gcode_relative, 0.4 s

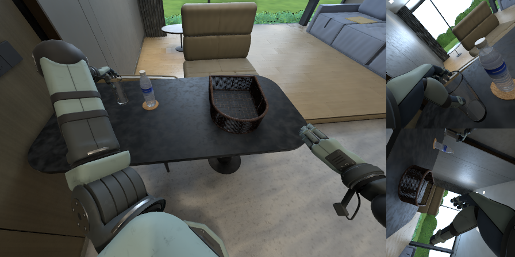R 519 -78 277, 88 14 -46, -1 96 28, 81, tips 12 -11 103, 18 89 104, 3 90 105, -10 90 102. L 368 753 208, 36 5 -93, -69 -65 -30, 60, tips 11 -8 105, 18 -83 106, 3 -78 105, -11 -76 102. Camera 111 51 629, 49 40 -78, 63 -78 0

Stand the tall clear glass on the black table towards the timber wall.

T1 G91 G1 X0.6 Y0.2 Z-0.2
T2 G91 G1 X29.6 Y24.1 Z-43.7 A-0.2 B0.0 C5.2 S45.4
